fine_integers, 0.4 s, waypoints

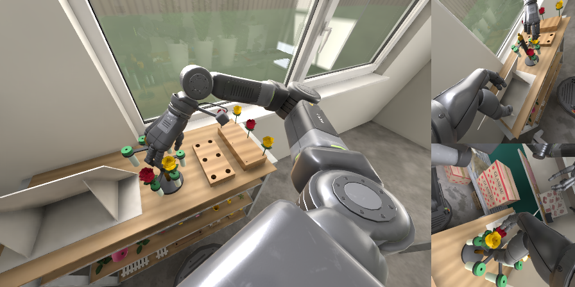R 356 -85 256, 26 11 -96, -35 94 2, 57, tips 15 11 124, 23 82 125, 7 82 126, -10 40 66, -21 40 59. L 313 299 402, 0 0 -100, -71 71 0, 46, tips 15 -16 124, 24 -77 125, 6 -78 125, -10 -40 66, -21 -39 59. Base. Head -35 47. Camera 57 -45 589, 56 -40 -73, -58 -82 0
35643,-8488,25603,-4978,28145,974,5651,1469,1087,12395,2348,8232,12510,654,8242,12552,-955,4007,6571,-2125,3954,5933,31280,29851,40220,12026,-28982,24,4644,1471,-1591,12433,2376,-7718,12531,638,-7752,12485,-953,-4010,6597,-2130,-3949,5914,0,0,0,-6165,8117

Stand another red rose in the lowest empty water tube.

37025,-22360,25965,-4126,28370,707,6235,1469,787,12395,2348,8532,12510,654,8542,12452,-959,4005,6528,-2087,3968,5961,31247,29752,40247,12031,-28994,13,4661,1485,-1570,12449,2378,-7701,12529,641,-7744,12486,-953,-4011,6586,-2108,-3951,5909,4,3,-4,-6162,8117
